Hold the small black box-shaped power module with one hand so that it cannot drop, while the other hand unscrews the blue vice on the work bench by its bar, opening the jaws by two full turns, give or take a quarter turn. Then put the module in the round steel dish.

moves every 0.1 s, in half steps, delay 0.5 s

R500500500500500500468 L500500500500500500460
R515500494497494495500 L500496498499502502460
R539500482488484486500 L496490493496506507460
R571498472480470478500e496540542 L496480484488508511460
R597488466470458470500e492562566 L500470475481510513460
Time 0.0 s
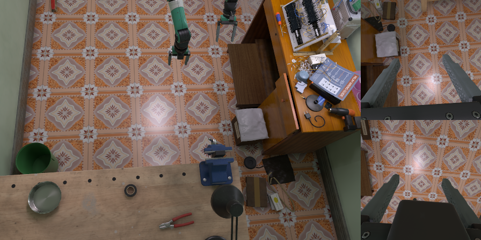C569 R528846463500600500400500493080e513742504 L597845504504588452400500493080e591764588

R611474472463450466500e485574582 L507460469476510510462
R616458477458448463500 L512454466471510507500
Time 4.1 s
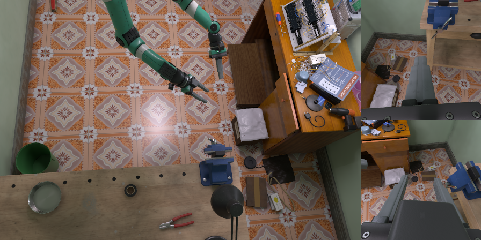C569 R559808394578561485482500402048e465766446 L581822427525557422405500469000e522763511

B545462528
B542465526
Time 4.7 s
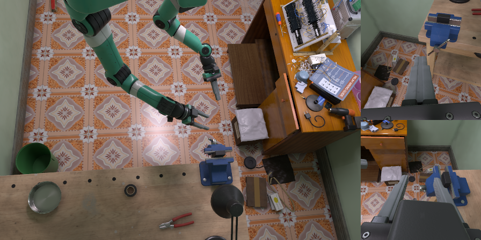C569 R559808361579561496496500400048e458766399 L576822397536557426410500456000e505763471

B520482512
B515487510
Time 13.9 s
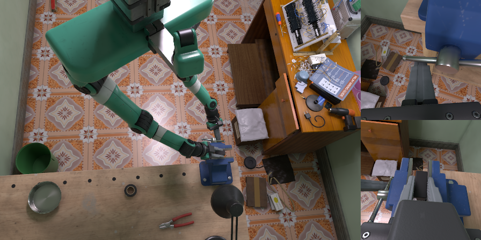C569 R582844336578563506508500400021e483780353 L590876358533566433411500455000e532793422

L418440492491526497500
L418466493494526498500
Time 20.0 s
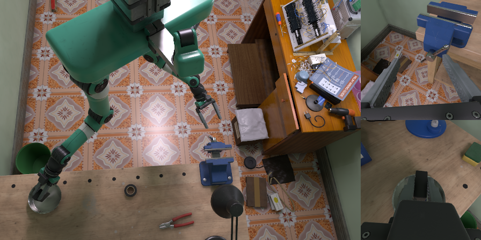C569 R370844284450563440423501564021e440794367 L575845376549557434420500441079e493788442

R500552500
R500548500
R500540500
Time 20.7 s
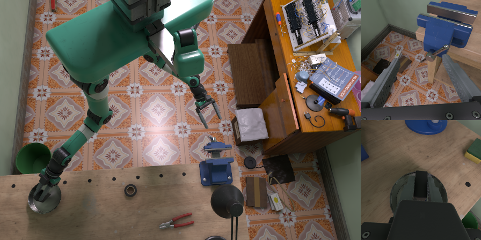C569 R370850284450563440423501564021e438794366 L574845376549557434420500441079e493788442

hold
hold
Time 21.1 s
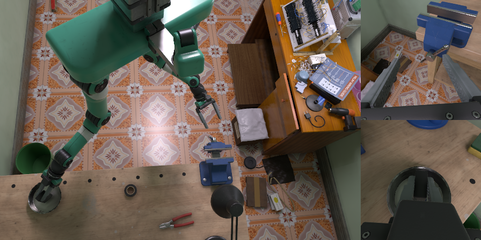C569 R370856284450563440424501564021e437794364 L574845376549557434420500441079e493788442

hold
hold
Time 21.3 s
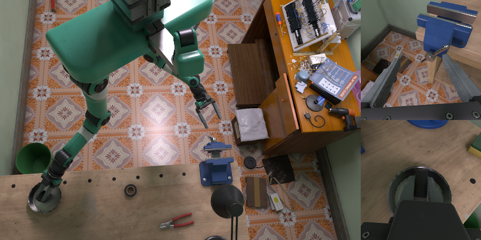C569 R369856284450563440423500564021e437794364 L574845376549557434420500441079e493788442

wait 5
R500500500500500500540
R500502500500500500540
R501504503500500500540
R501502503500500500526
R501502503
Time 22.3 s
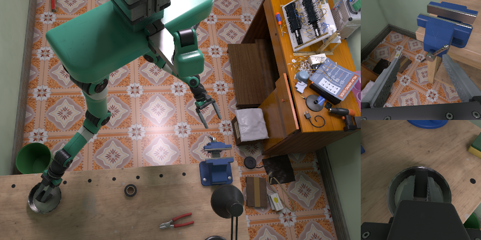C569 R369856284450563440423501564021e437794364 L574845376549557434420500441079e493788442

hold
hold
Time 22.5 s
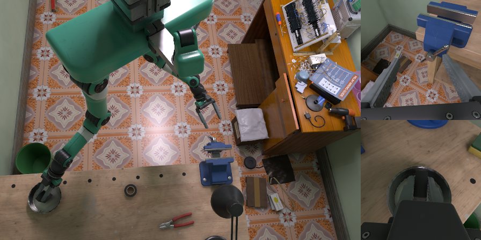C569 R369856284450563440423501564030e437794364 L574845376549557434420500441079e493788442

R503492503
R508480509
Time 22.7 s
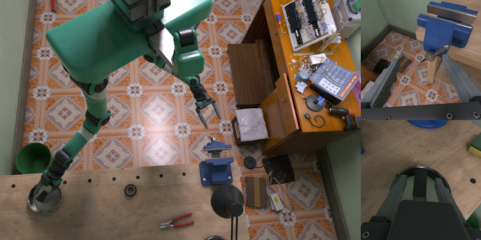C569 R370856284450563440423501564058e437794364 L574845376549557434420500441079e493788442

R516458520
R524438529
R530422535
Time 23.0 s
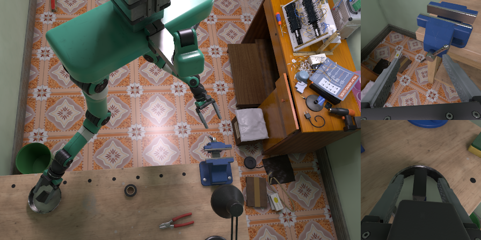C569 R370857285450563440424501564063e437794364 L574845376549557434420500441079e493788442

R533416541
R532420538
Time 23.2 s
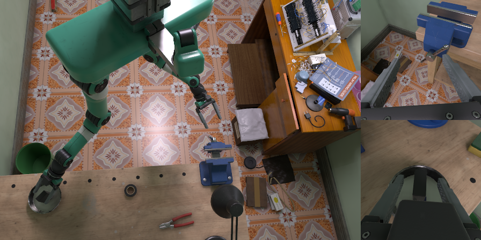C569 R370856285450563440424501564063e437794365 L574845376549557434420500441079e493788442

R527430532
R520450523
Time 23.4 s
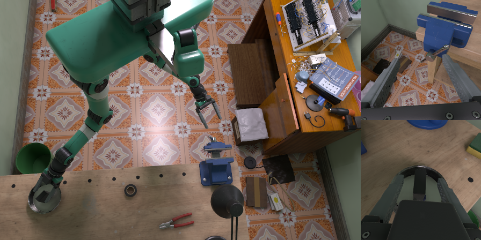C569 R371852286450563440423501564063e439794366 L574845376549557434420500441079e493788442

R511472512
R504488506
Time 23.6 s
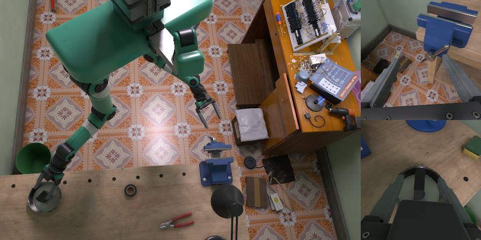C569 R374846289450563440423501564063e442794371 L575845376549557434420500441079e493788442

hold
hold
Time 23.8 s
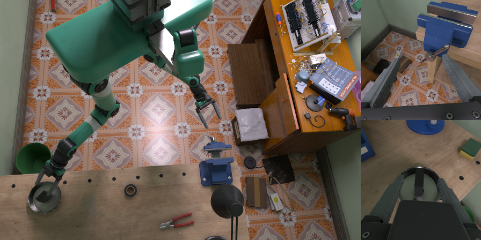C569 R377839293450563440423501564063e446794375 L575845376549557434420500441079e493788442

hold
hold
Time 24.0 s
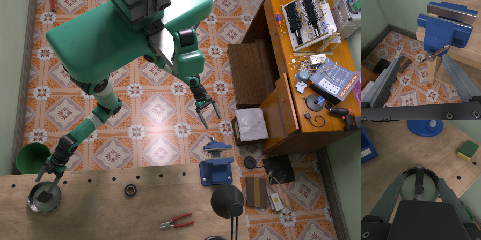C569 R378835295450563440423501564063e448794377 L574845376549557434420500441079e493788442

hold
hold
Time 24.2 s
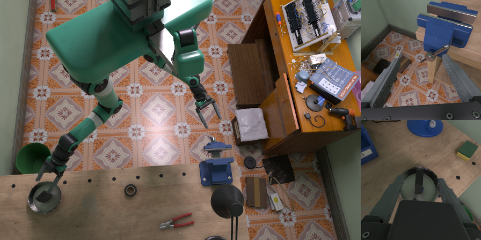C569 R378834295450563440423501564063e449793378 L574845376549557434420500441079e493788442

hold
hold
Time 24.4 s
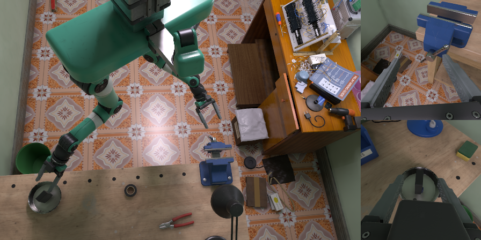C569 R378834295450563440423501564063e449793378 L574845376549557434420500441079e493788442

hold
hold
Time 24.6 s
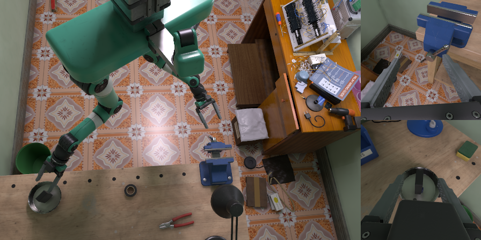C569 R378834295450563440423501564063e449793378 L574845376549557434420500441079e493788442

hold
hold
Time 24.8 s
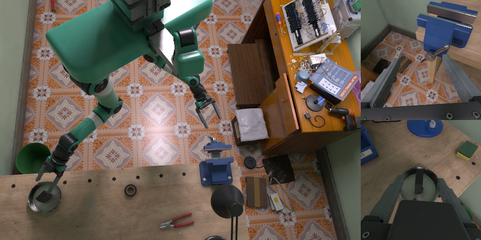C569 R378834295450563440423501564063e449793378 L574845376549557434420500441079e493788442

hold
hold
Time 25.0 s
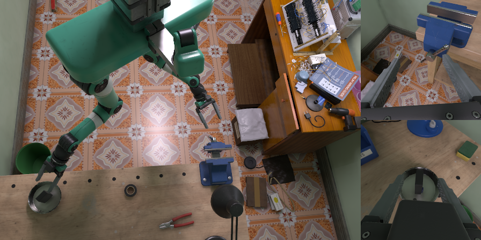C569 R378834295450563440423501564063e449793378 L574845376549557434420500441079e493788442

done
